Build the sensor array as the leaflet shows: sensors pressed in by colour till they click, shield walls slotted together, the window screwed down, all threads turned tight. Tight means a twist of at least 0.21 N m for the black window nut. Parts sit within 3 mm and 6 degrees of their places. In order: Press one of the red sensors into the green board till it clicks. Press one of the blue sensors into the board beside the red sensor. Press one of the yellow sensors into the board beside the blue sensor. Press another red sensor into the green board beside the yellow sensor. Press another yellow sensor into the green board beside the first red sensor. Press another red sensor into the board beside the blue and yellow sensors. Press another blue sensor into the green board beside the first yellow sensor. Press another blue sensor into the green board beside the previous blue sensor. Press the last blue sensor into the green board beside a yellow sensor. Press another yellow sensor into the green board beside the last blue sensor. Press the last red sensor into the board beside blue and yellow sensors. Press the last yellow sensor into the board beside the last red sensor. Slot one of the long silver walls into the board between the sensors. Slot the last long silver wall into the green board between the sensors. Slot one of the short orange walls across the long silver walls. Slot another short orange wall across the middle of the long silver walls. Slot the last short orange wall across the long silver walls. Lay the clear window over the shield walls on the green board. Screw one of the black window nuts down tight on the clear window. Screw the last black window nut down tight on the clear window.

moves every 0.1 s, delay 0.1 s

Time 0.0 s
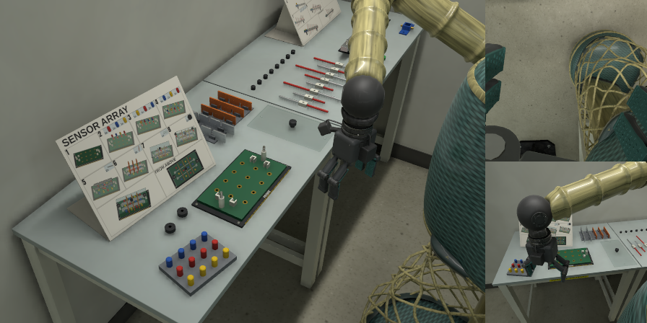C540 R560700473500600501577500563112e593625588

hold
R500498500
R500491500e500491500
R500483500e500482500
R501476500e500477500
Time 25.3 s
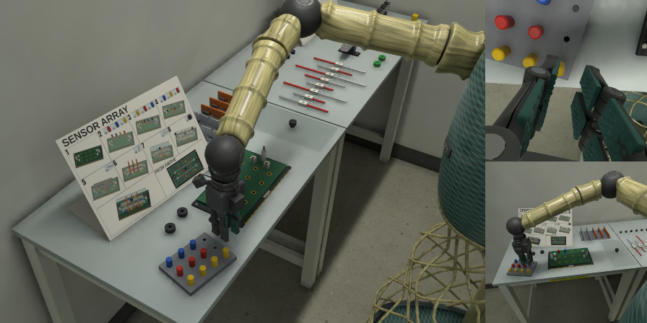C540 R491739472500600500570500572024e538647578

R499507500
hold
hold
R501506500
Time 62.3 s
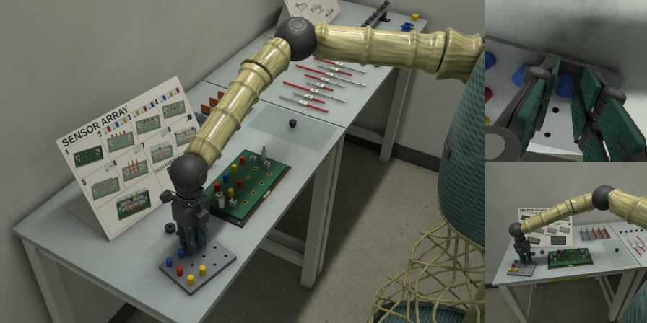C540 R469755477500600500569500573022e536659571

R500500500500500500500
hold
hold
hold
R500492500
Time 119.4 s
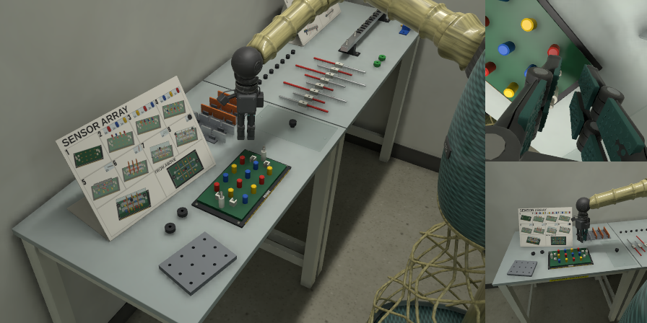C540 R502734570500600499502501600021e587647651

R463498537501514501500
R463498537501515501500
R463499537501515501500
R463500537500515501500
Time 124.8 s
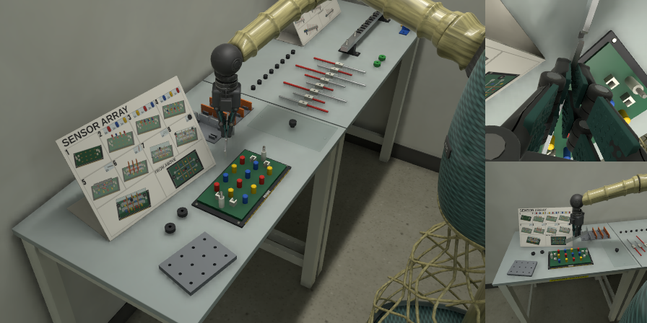C540 R490732567500600500600500494005e578642643

R510500468500519500500
R510499468500519499500
R510499469500518499500
R510500470499517500500
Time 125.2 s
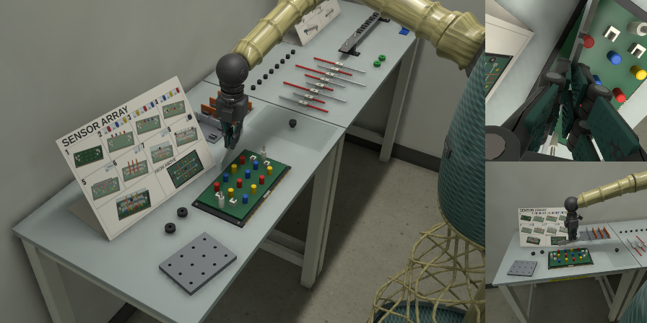C540 R494732552500600501593500463005e572639637

R508500475499515500500e492501492
R506499482500511500500e493501493
R504499490500506500500e496498495
hold
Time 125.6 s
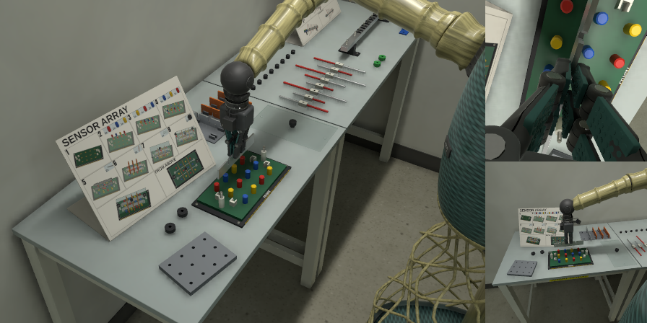C540 R497732544500600500586500449005e570639634

hold
hold
hold
hold
R500508500498499501500
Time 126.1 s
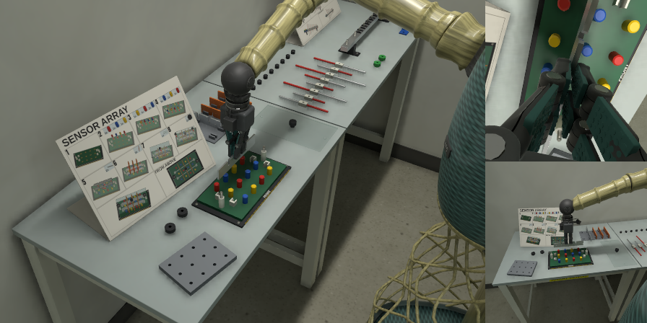C540 R497732544500600500585500448005e569638633

R500516500496499502500
R500522500496500502500
R500523500497500502500
R500518499
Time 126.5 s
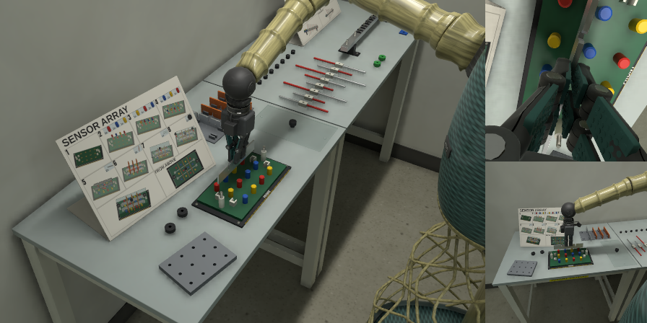C540 R497740544498600495586499449005e570643635

R501512499
R501508500
R500506500
R500505501
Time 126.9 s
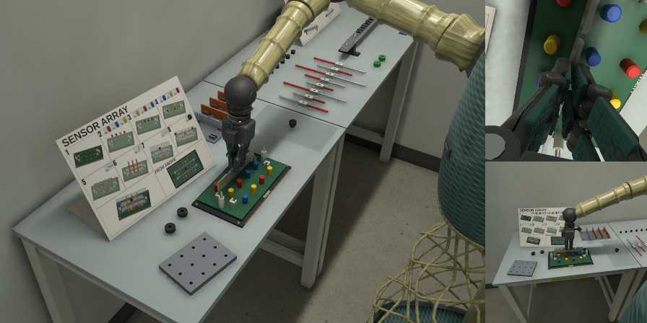C540 R497745544497600495586500449005e569646635

R501505501
R501505500
R500505499501500500500
R499505498503500498500
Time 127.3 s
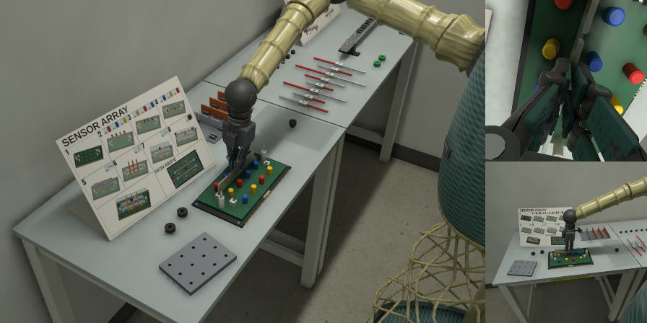C540 R497747544497600495586500449005e569646635

R499504497505500497500
R499505498
R500506499
R500503499500500500500
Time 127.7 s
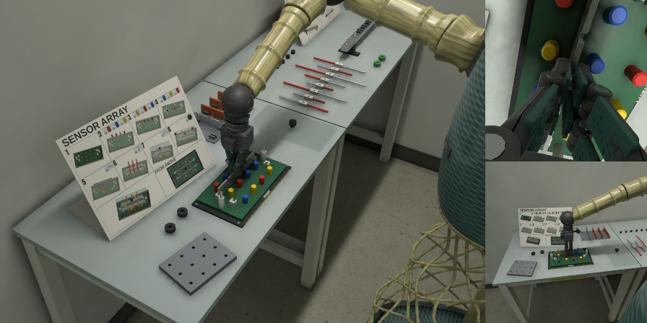C540 R497749544500600500586500449005e566646632

hold
hold
R500500499500500500510
R500500499500500500506
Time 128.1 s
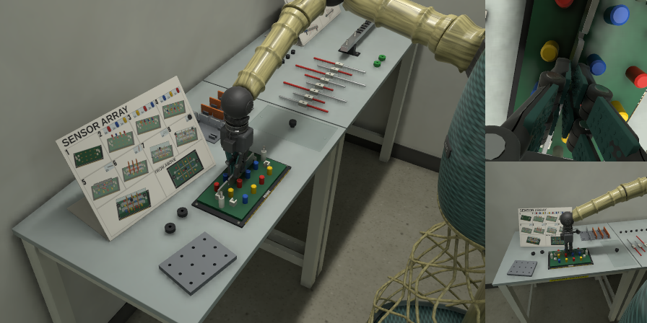C540 R497750544500600500586500449005e566646631

hold
hold
R500498500
R500491500
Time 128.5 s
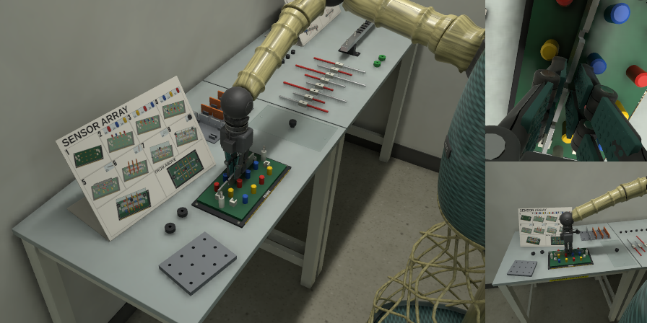C540 R497750543500600500586500449012e565646631

R500483500e505495505
R500473502500496500500
R499467506500490500500
R495469514500486500500
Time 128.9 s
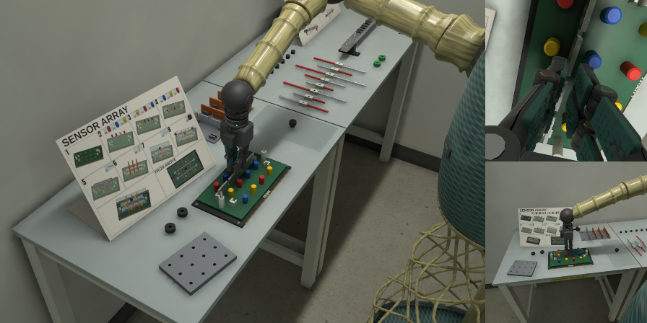C540 R497741544500600500588500453012e568642633

R492478523500483500509
R490486529500482500500
R489492532500482500500
R489497534501482500500
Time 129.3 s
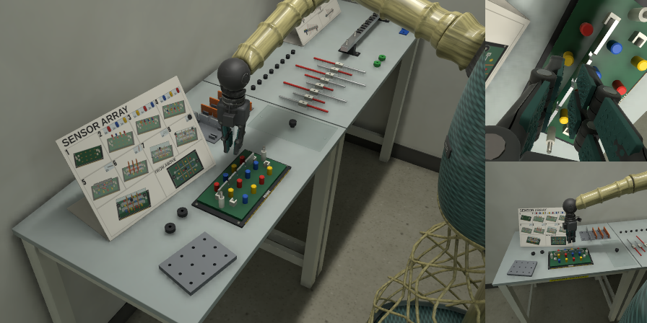C540 R493733555500600500597500476021e574640639

R489499534501481500500
R489500533500481500500
R489500533500482500500
R489500534501482500500e510509511
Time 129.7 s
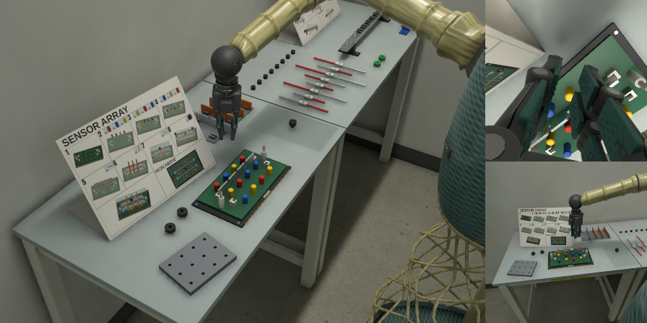C540 R488732570500600499600500505021e579642644

R489500534501482501500e510507510
R488500533500482501500e508506508
R489499534500482500500
R489499534501482500500
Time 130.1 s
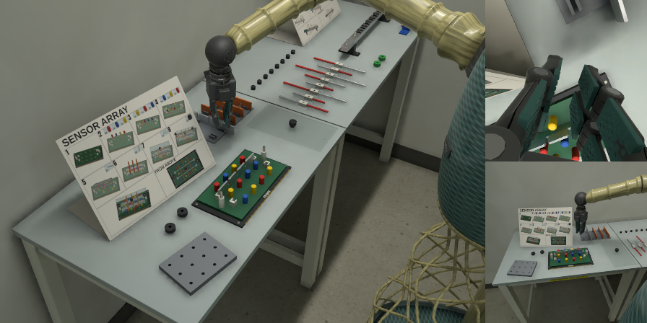C540 R483732585500600499595500532021e583645648

R489501533501482500500
R489500533500482500500
R489500533500481501500
R489502533501481501500
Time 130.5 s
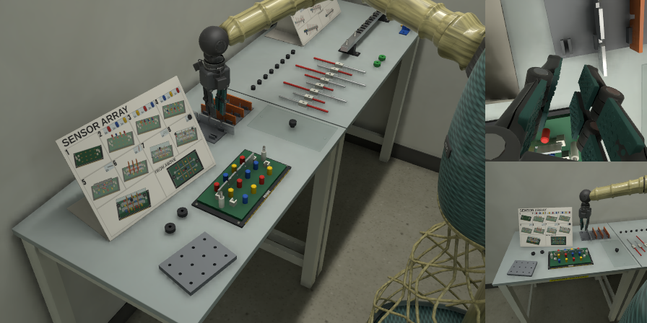C540 R479732598501600499584500553021e585647649

R489505533501482501500
R490512530501482500500
R492518524501483500500
R495520514501486501500
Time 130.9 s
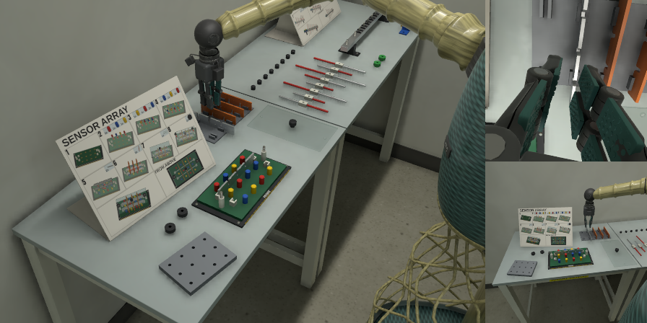C540 R474736613501600500564500577021e585651650

R498516506500490501500
R500508501500495500500
R500502499
hold
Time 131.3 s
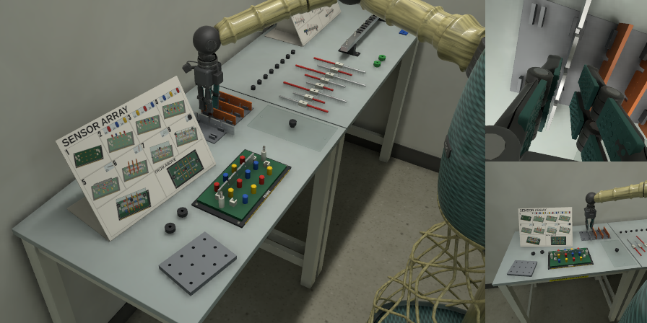C540 R473742616500600500553500585021e585653650

hold
R501505499
R501512499
R500518499
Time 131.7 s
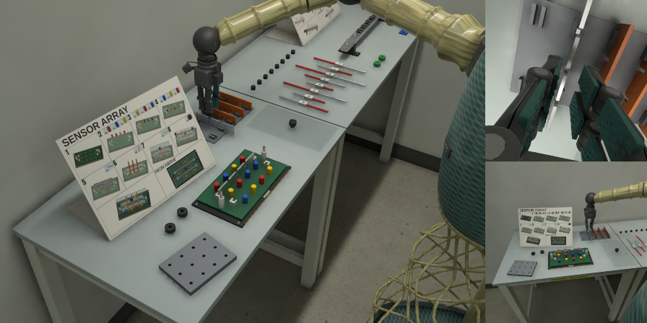C540 R473743616500600500554500584021e585653650

R500521500
R500520500
R500514499
R500507499
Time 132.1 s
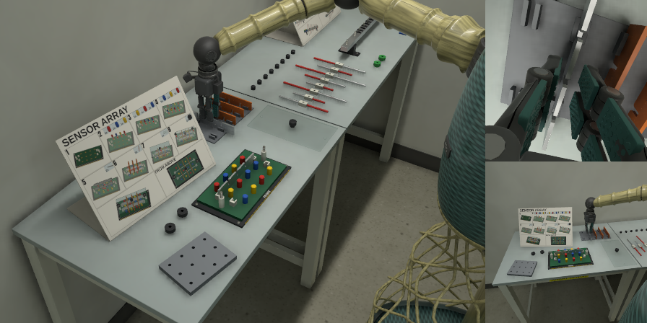C540 R473752616501600500554500584021e583657649

hold
hold
R500499499500500500479
hold
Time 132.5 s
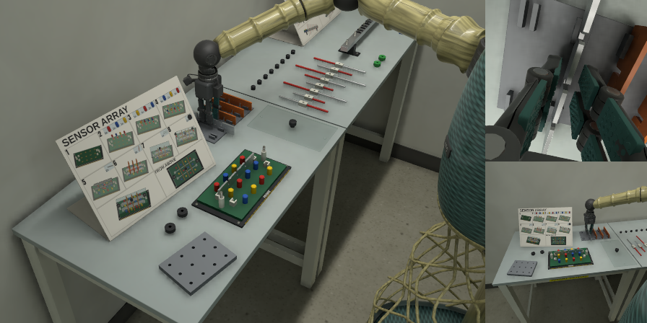C540 R473754616500600500554500584020e583658649

hold
hold
hold
hold
R501491500
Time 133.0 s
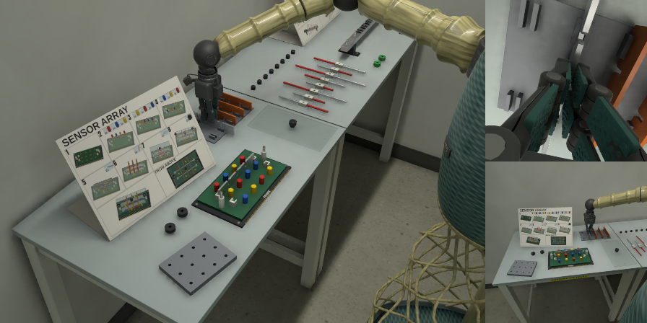C540 R473754616500600500554500584005e583658649

R501481500
R501469498500503501500e505491504
R502461495500508500500
R505463488500513500500
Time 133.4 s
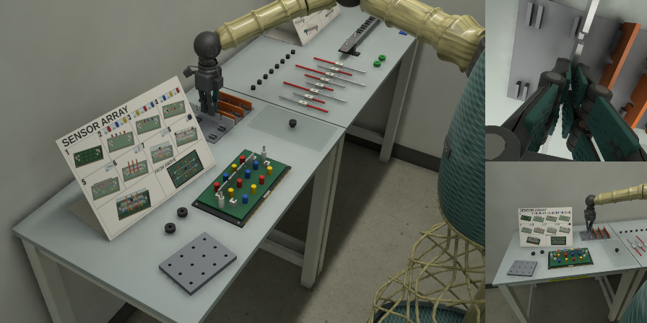C540 R474742616500600500558500581005e585653651

R509471479500516499500
R513481471500518499500
R514488466500519500500
R515495464500519500500
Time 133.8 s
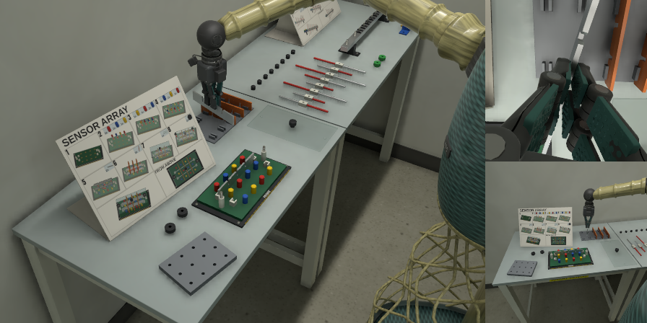C540 R479733604499600500578500563005e587647651

R516498464499518499500
R516499465499518499500
R516499465500519499500
R516499464500519500500
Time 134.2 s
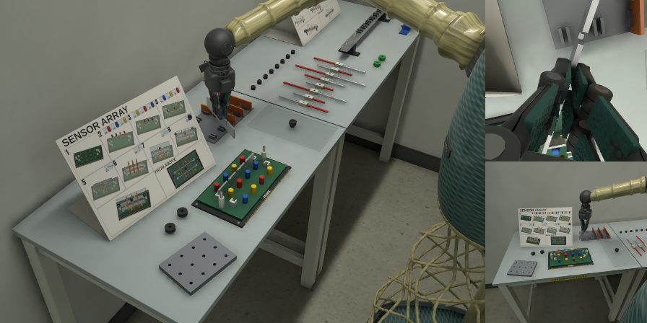C540 R484732591500600500591500542005e586645650

R515499463499518500500
R516499464499518500500e494499495
R516499464500518499500
R516500464500519499500
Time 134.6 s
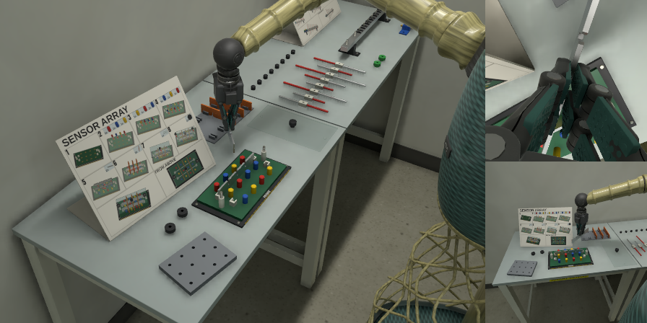C540 R492732573500600501599500512005e582643647

R515499464499519500500
R516499464499518500500
R516499465499518500500
R516499464500519499500
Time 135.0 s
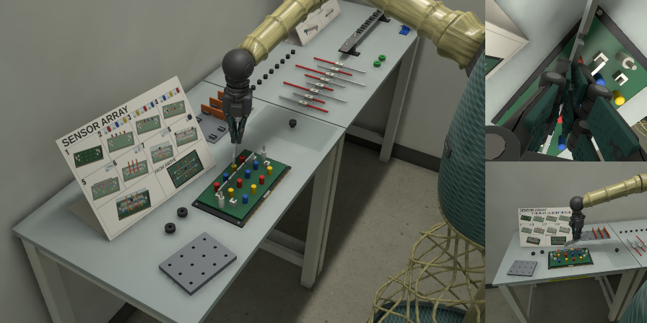C540 R498732560500600500599500487005e579641644

R516499464500519499500
R516499464500518500500e488499488
R515499467499518500500e488499487
R512500473499514500500e490498489
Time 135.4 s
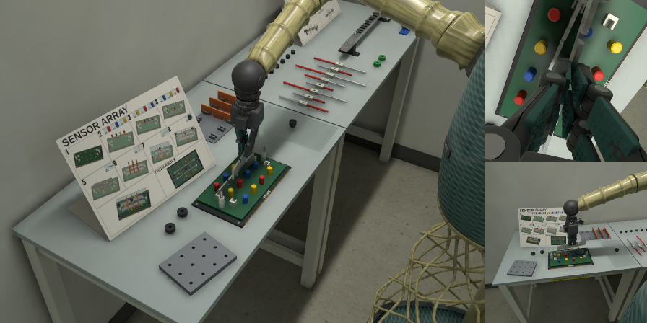C540 R505732544500600501592500460005e574639638

R508499481500510500500e493497492
R504500490e496498495
R501499497
hold
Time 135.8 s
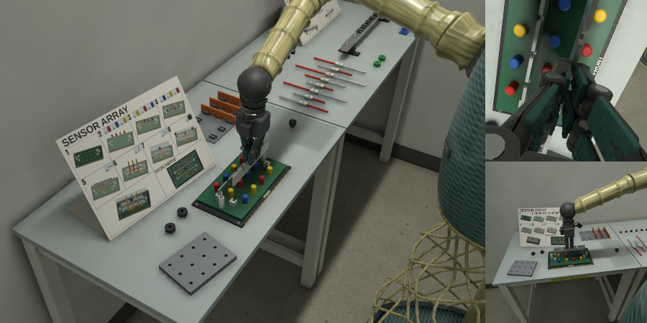C540 R508732538500600500586500449005e570637634

hold
hold
hold
R500508500498500501500
R500516500496500502500
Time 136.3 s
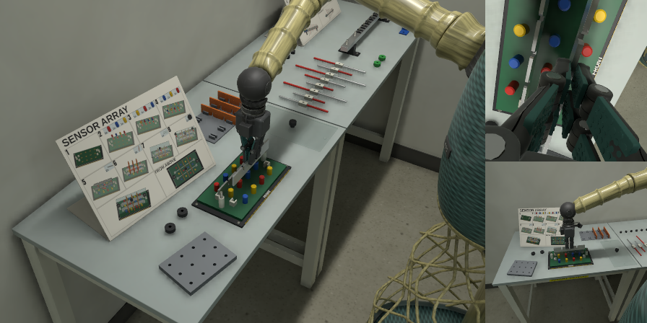C540 R507732538500600500586500449005e570638634

R500522501496500502500
R500523500497500502500
R500519499
R501512499
